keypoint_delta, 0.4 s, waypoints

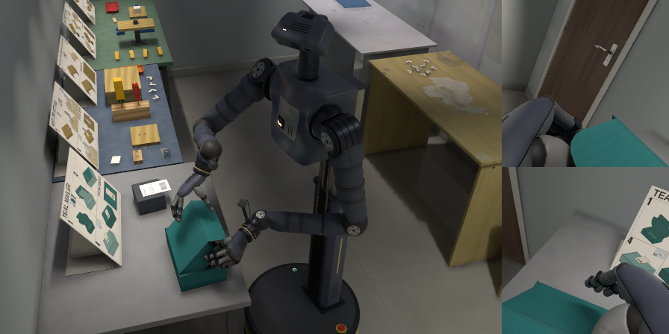R -196 1105 1258, 19 92 -33, -95 8 -31, 96, tips 15 -12 123, 21 103 125, 4 105 125, -13 106 121, -28 104 102. L -148 1199 1150, -91 40 -13, -7 17 98, 0, tips 15 -37 124, 21 -51 125, 4 -49 123, -12 -50 121, -28 -49 109. Base. Camera 1327, 0 59 81, 100 1 0

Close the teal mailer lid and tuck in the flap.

R505523503t500500499i500502499m500500500r500499500l500500500 L499501500501502502500502502t497489496i499510496m500502499r500500500l500500500 B500500500
